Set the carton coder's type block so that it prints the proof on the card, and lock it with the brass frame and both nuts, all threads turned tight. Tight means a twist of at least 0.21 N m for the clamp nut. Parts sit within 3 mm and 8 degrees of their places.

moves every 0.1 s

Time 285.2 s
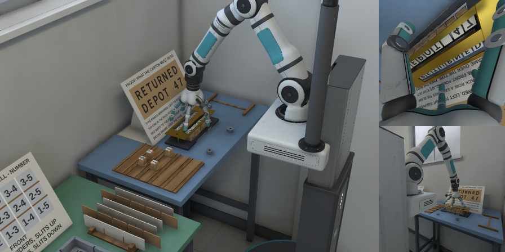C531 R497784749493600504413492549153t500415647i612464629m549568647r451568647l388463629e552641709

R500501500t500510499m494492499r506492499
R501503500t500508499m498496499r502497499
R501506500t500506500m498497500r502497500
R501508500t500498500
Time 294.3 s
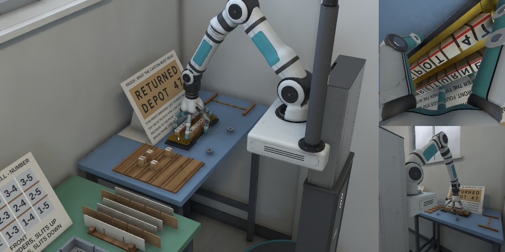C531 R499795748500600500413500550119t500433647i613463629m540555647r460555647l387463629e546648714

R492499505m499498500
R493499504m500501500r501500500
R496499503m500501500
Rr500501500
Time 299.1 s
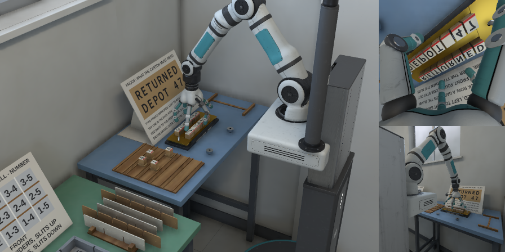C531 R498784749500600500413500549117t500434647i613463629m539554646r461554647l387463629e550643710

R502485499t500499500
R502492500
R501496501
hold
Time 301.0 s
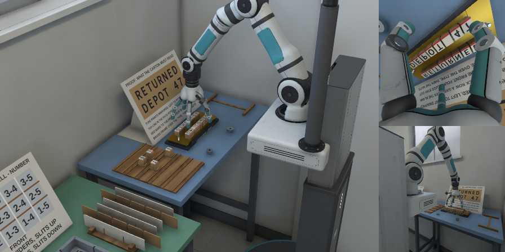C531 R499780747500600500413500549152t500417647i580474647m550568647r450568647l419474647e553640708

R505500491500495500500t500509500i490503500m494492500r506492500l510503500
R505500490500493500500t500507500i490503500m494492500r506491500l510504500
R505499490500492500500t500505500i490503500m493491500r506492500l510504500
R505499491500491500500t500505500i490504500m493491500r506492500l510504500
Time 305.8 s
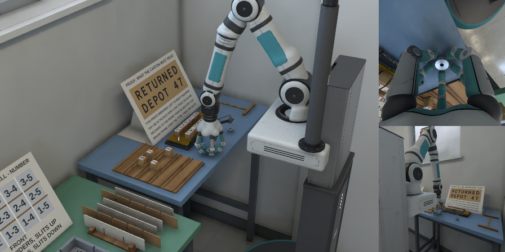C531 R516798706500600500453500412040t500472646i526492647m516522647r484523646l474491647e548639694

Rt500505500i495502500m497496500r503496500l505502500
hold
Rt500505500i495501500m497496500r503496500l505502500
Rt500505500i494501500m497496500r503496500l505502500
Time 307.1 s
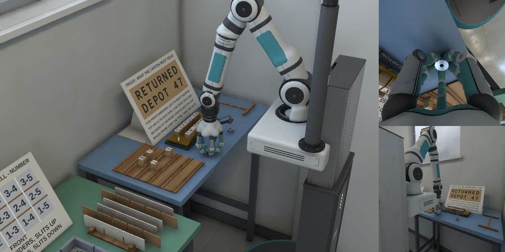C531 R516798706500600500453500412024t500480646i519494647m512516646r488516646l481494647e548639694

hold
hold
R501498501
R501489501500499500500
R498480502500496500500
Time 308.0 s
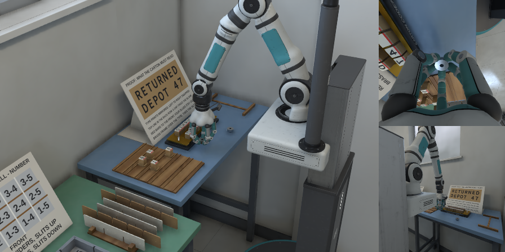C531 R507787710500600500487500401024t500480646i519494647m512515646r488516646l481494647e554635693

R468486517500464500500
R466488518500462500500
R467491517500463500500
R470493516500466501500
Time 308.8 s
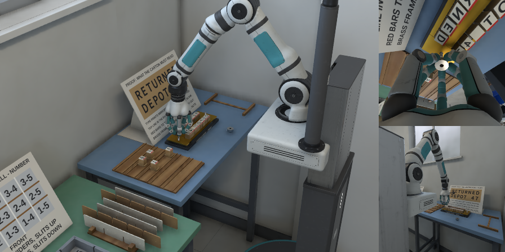C531 R484783721500600499566499425023t500480646i519494647m512515646r488516646l481494647e545642697

R500509502
hold
R502499500500500501500
hold
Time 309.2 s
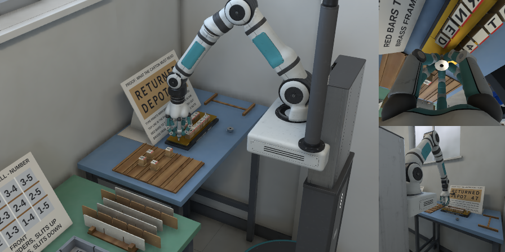C531 R484786722500600500567500426023t500480646i519494647m512515646r488516646l481494647e543643698

hold
hold
R501500500501500500500
R502501500
R502502500501500500500
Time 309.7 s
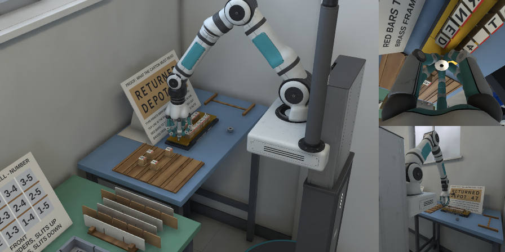C531 R484786721500600500568500426023t500480646i519494647m512515646r488516646l481494647e543644698

R502502500
R501502500
R501503500
R501503500i487503494l513501494
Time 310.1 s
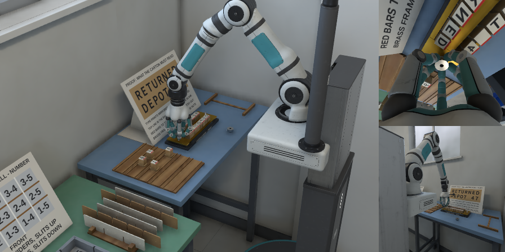C531 R484788721500600501567501426023t500480646i519494647m512515646r488516646l481494647e542644698

R501503500
R501503501
R502504501
R502503501
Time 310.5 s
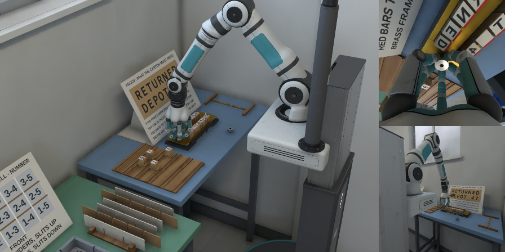C531 R484790721500600501567501426023t500480646i519493647m512515646r488516646l481494647e541645698

R501502500
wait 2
Rt500504498i493502497m497496498r503496498l506501497
Rt500501500i499500500m499500500r500499500l501500500
Rt500499500i501500500m500501500r500501500l499500500
Rm500501500r500501500
Rt500499499i501500499m500501499r499501499l499499499
Rt500499500m501501500l499499500
Rt500498500i501499500r499501500l498499500
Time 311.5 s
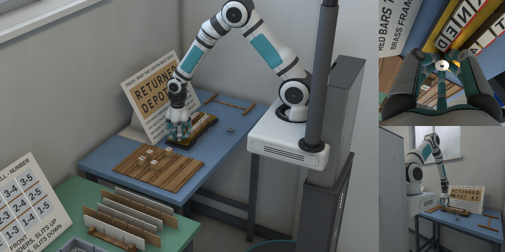C531 R484790721500600501567501426029t500477646i522493647m513518647r487518646l478493647e540646699

Ri501499500m501501500
Rt500499500l499500500
Rt500501500
Rt500500501i501500500l499500500
Rm500501500r499501500
R502497501t500499500
R501494501i500500499
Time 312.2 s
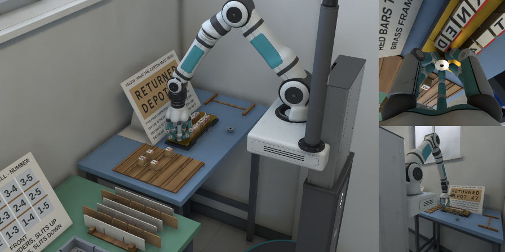C531 R484790722500600501567501426031t500477647i523492647m514519646r486519646l477493647e541645699

R501491500499500500500
R501489500
R501490501500498500500t500503500i496501500m498497500r502498500l504501500
R501495500500495500500t500504500m497496500r503496500l505502499
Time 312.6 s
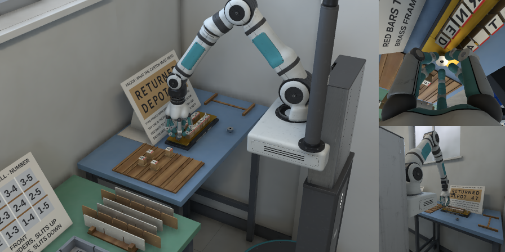C531 R484786721500600501569500428029t500478646i522493647m513518647r486518646l478493647e543644698

R501499500500492500500t500504500i496502500l506502499
R501499501500491500500t500504500i495502500m497496500r503496500l505502500
R501499501500491500500t500502500i497501499m498497499r502498499l503501499
R501499500500491500500t500505497i492502496m495493496r505494496l507502496
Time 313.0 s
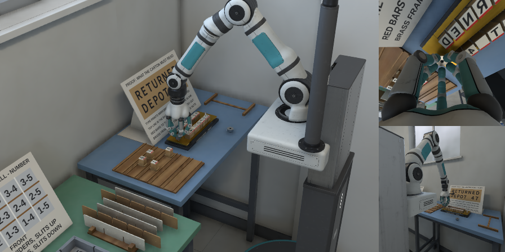C531 R484786722501600501578500438019t500482646i517494646m510514646r490514646l484495646e543644698

R502501500500493500500t500502500i498501500m499499500r501499500l501500500
R502504500t500502499i497501499m498498499r502498499l503501499
R501504501500511501500t500503499i495502498m497496498r503495498l505502498
R501502501500532501500t500498501i502499501m501502501r498502501l498499501
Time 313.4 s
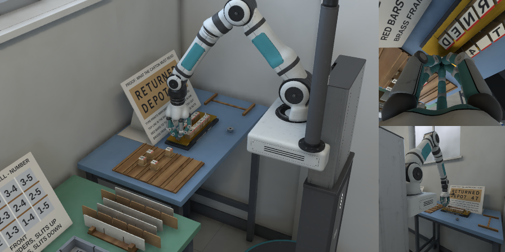C531 R484787721500600501577500436012t500485645i513496645m507510644r492511644l488496644e542644698

R502502500500547500500t500501500i499500500m499499500r500499500l501500500
R502501500500552500500t500503499i496502498m497496498r502496498l504501498
R501502500500552500500t500506497i494503497m496495497r504494497l506502497
R501501500500552500500t500498502i505499503m503505503r497503503l495498503
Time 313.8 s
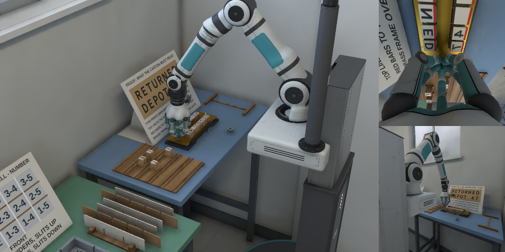C531 R483787722500600501506501400008t500486645i510496644m506508643r494509643l490496643e542644698

R502501500500552500500t500497502r497504503
R502501500500553501500i505500503m503505503
R502502500500553500500t500498501i505500502m502504502r497503502
R502503500500552500500m502504502r497503502l496499502
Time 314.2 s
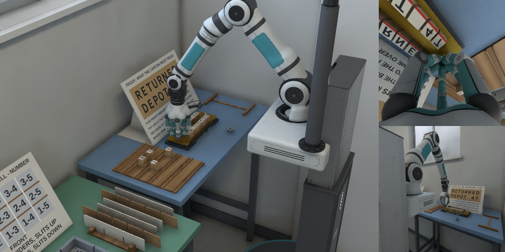C531 R484787722500600501434501425014t500483647i513495645m509511645r492512645l487496645e542644698

R502503500500552500500t500501500i505500502m502505502r497503502l496498502
R502503499500552500500t500501499r496503502l495498502
R502503500500552500500i505500503m502505503r496503503
R502503500500552500500i506500503m502505503r496504503l495497503
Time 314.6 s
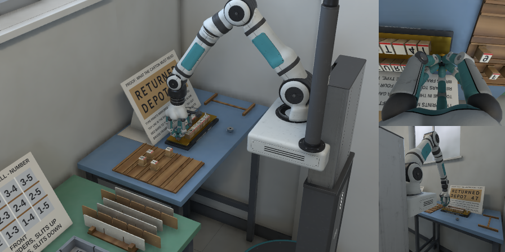C531 R484787722500600501401500483015t500484646i514495645m509512645r491512646l485496646e542644698

R502503500500553500500
R502503500500553500500m502505503r499501501
R502503500500552501500i506500503m503506503r501499499
R502504500500552501500i506500503
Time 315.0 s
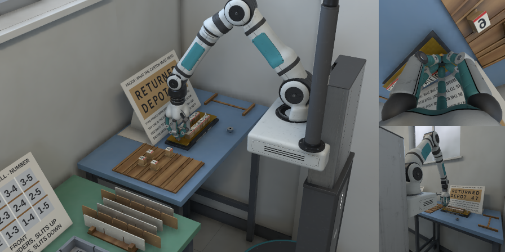C531 R484787722500600501424499565017t500484646i517495648m509512646r489515648l484496646e542644698

R502504500500552500500i504500502r502498499l496497503
R502504500499552500500i498500499m503506503
R501504499499552500500l497496503
R501504500500552500500i497500499m503506503l497495503
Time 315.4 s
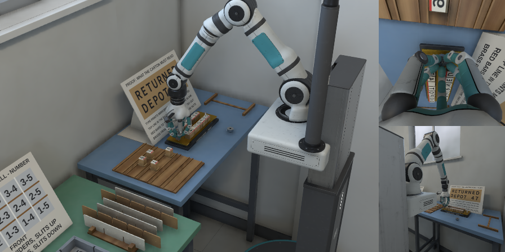C531 R484787722501600500491500600019t500484646i517495648m511517648r490513647l484497646e542644698

R501504500500552501500i498500499m500500499
R501504499500553501500m498497498l496494502
R501504499500553501500m498496498l496493502
R501503500501552501500l496492503
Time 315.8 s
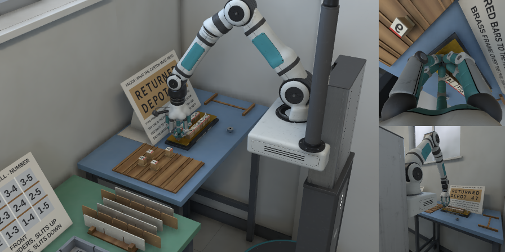C531 R484787722501600500563499577017t500484646i516495647m510515647r490513647l485497645e542644698

R501503500501552501500
R500503500500552501500
R500503500500552501500l495493504
R501503500501552500500
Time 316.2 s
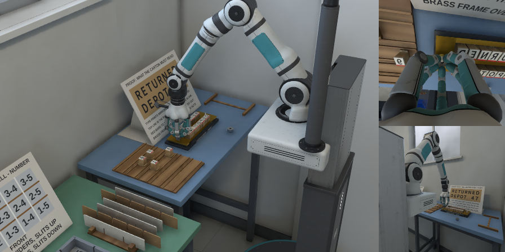C531 R484787721500600500599500511017t500484646i516495647m510514647r491513647l486496645e542644698

R501503500501539500500
R501503501500518500500l493493505
R501503501500505501500l493492505
hold
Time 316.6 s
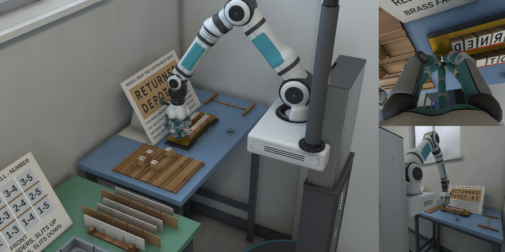C531 R484787721500600500599500486017t500484646i516495647m510514647r491513647l486495646e542644698

Rl492492505
hold
Rt500499501r499501500l491492505
R501501501t500497501i502499500m501502500r498502500l488492505
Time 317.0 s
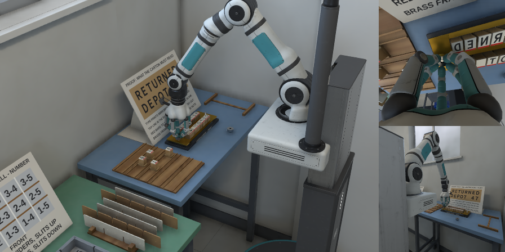C531 R484787721500600500599500486017t500483647i516495647m510514647r490513647l486495646e542644698

R501499501l487491505
R501498500501487499500t500498500
R501497500500465499500l501503498
R501498500500451500500t500503499i497501499m499498499r502498499l510508496
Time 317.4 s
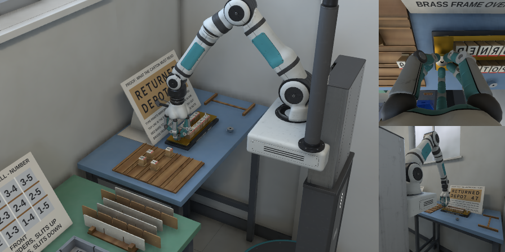C531 R484786721501600500598499520022t500481647i518494647m511515647r489515647l476489649e542644698

R502499500500447501500t500506497i492502496m496493496r505494496l516509492
R502499500500447500500t500501500i499500500m500499500r501499500l505504498
R501499501500447500500t500502499i496501498m498497498r503496498l505502497
R501500501500447500500t500504498i494502497m496495497r504494497l506502497
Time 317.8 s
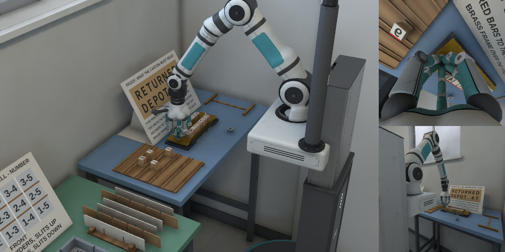C531 R484786721500600501554499584013t500485645i513495645m509512645r492511645l487496645e543644698

R501500500500448500500t500499501i502500501m501502501r499501501l498500501
R501499500499448499500t500501500i499500500m499499500r501499500l501501500
R501499500499447499500t500497502i505499503m502503503r497504503l496499503
R501499501500447500500i503499502
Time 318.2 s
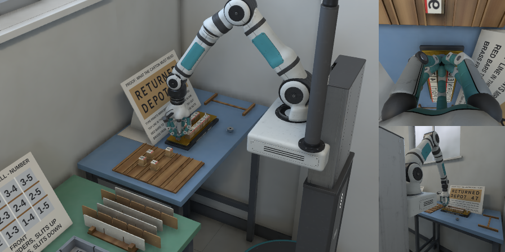C531 R484786721501600500478500598013t500485646i514495646m509512646r492511646l486496646e542644698

R502499501500447500500r498503501
R502499500500447500500
R501500500500447500500l499500500
R501500500500447500500
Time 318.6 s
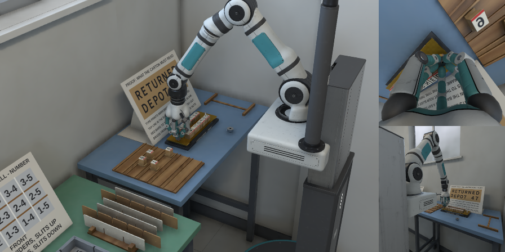C531 R484787721500600501421500561017t500483647i515495647m509513647r490513646l485495647e543644698

R501499501500447500500
R501499501500447500500
R501499500500447499500
R502500500500447499500
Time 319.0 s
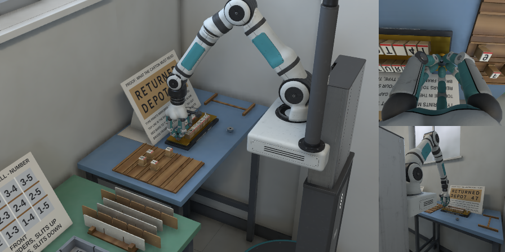C531 R484787721500600501401500485017t500483647i515495647m509513647r490513646l484495647e542644698

R502500500500447500500
R501499501500447500500
R501499501500447500500
R501499500500447500500
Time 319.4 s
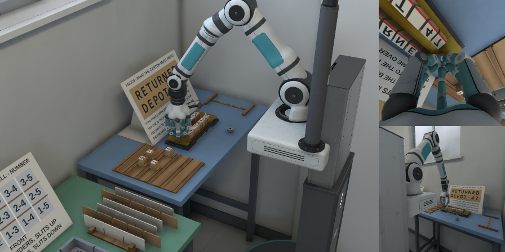C531 R484787721500600501450501414017t500483647i515495647m509513647r490513646l484495647e542644698

R502499500500448499500
R501499500500448499500
R501500500500447500500
R501500501499447500500
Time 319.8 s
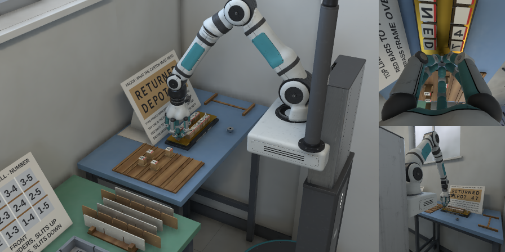C531 R484787721500600501526501404017t500483647i515495646m509513647r490513646l484495647e542644698

R502500501499455500500
R501502501500475500500
R501504500500501500500
R501503500500528501500
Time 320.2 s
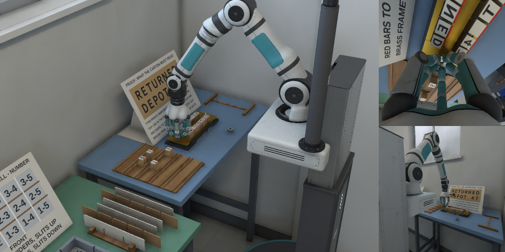C531 R484787721501600500547500412017t500483647i515494647m510513647r490513646l484495647e542644698

R501503500500547501500
R501503500500553500500m499501500
R501503500500554500500i501501500
R501503500501555501500
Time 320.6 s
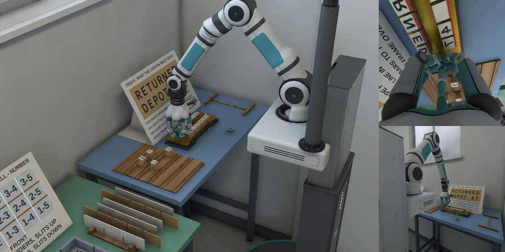C531 R484787721500600500472500404017t500484647i515494646m511513646r490513646l484495647e542644698

R501503500501555501500l501499500
R501503500500554500500i501502500m498502500
R502503500500554500500
R502503500500554501500m498502501
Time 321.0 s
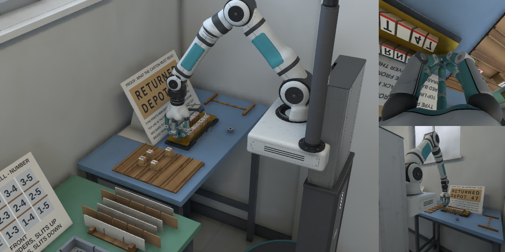C531 R484787722500600501412501453017t500483647i515494646m510513646r490514646l484495647e542644698

R502502500500554501500i501502501
R502502500500554500500
R501503500500554500500
R501503500500555501500
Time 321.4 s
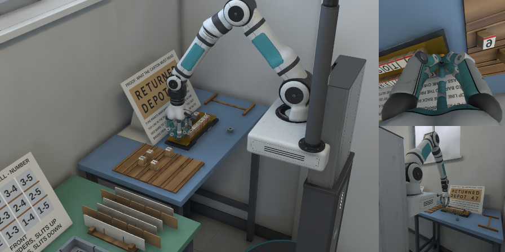C531 R484787722501600501405500530017t500483647i515495646m509514647r490514646l484495647e542644698

R502503500500555501500
R502503500500554500500i502501501
R501503500500554500500
R501503500500554501500
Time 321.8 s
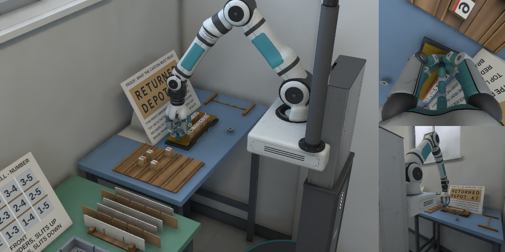C531 R484787722501600501455500589017t500484646i515495646m509514647r490514646l484495647e542644698

R501503500500554501500m501500500
R502503500500554500500
R501503500500555500500i502500501
R501503500500555501500m501500500
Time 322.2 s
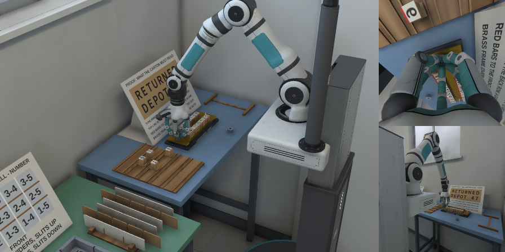C531 R484787722501600500533499594017t500484646i516496647m509514647r490514646l484496647e542644698

R501503500500554501500
R501503500500554500500r500499500l501498499
R501503500500554500500
R501503500500554500500i502499501l501498500
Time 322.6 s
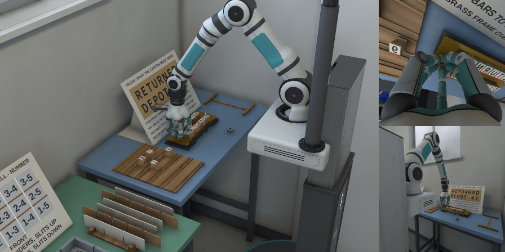C531 R484787722500600500590499543018t500484646i515495647m510514646r491515646l485494646e542645698

R502503500500555501500r499498500
R502503500501551501500l499501501
R501503500500532500500
R501503500500512500500
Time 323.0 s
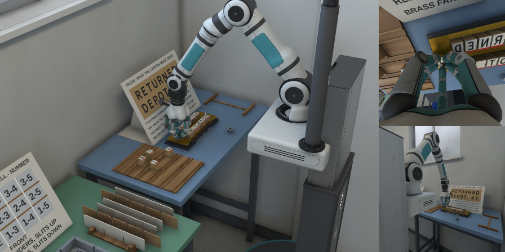C531 R484787722500600500599500487018t500484647i516495647m510514646r491515646l485494646e542644698

R501503500500503500500
Rr498497501
R501502500t500497501i504499501m501501501r496498501l496501501
R501500500t500496501i505499501m502502501r495499501l495500501
R501497500500497500500i504499500m501502500r494499500
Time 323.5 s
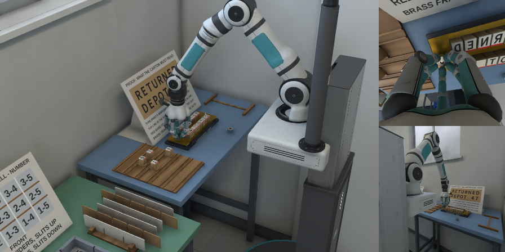C531 R484787722501600500599499486019t500481647i519494647m511514647r491514647l482495647e542644698

R501497500500479500500t500498500i501500499r495500500l499499500
R501498500500459501500t500503499i497501499m498498499r500499499l503500499
R502499500500449501500t500505498i495502498m497496498r505497498l505501498
R502499501500447500500t500502500i499500500m499499500r503501500l502500500
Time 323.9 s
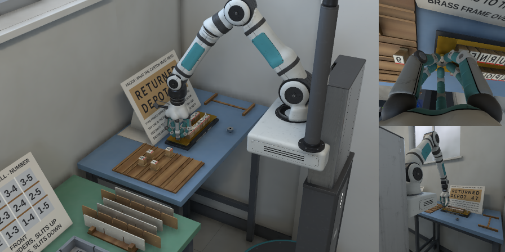C531 R484787721500600501593500537019t500482646i518495646m510514646r488513646l483495646e542644698

R501499501500447499500t500501500i499500500r502501500l501500500
R501499500500447500500t500499501i501499501r500502501l499500501
R501500500499447500500i499500500
R502499501499447500500t500501500m500499500l501500500
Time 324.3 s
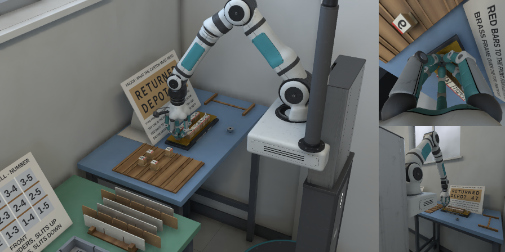C531 R484787721500600501547499588018t500483647i517494647m510514646r490513646l483495647e542644698

R502499501500447500500l501500500
R501499500500448500500
R501500500500448500500
R501500500500447500500
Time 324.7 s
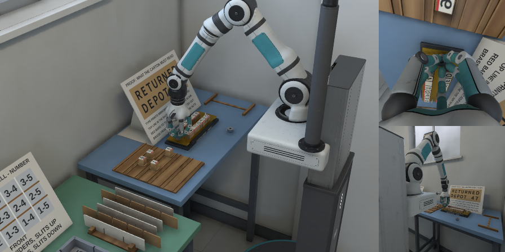C531 R484787721500600501461499592017t500484647i516495646m510513646r490514647l484495647e542644698

R502499500500447499500
R501499501500447499500
R501500501500447500500
R501500500500447500500
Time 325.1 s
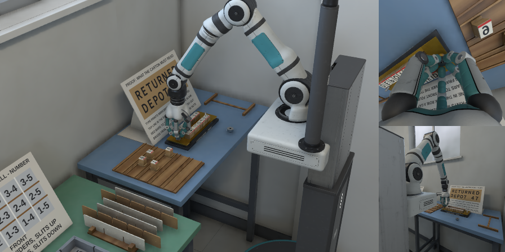C531 R484787722500600501407500537017t500484647i516495646m510513646r490514647l485494647e542644698

R501499500500447500500
R501499500499447500500
R502499501500447500500
R502500501500447500500
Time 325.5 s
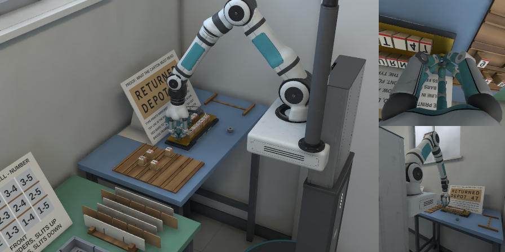C531 R484787722500600501409500459017t500484647i516495646m510513646r490514647l484494647e542644698

R501500500500447499500
R501499500500447499500
R501499500500447500500
R501499500500447500500
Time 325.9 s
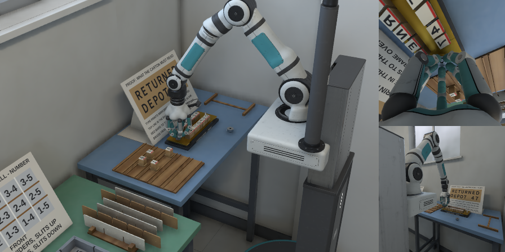C531 R484787721501600501457501410017t500484647i516495646m510513647r490514647l484494647e542644698

R501499501500447500500
R501499501499447500500
R502499501499448500500
R502501500500463500500
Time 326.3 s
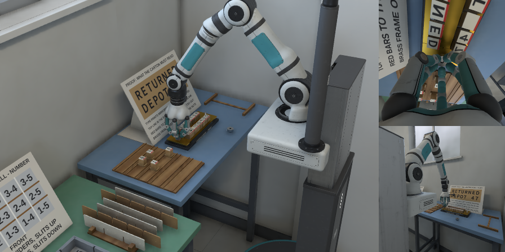C531 R484787722501600500543500410017t500484647i516495646m510513647r490514647l484494647e542644698

R501504500
R501503500500513500500
R501503501500537501500t500499500
R501503501500550501500i499501500m499501500r500499500
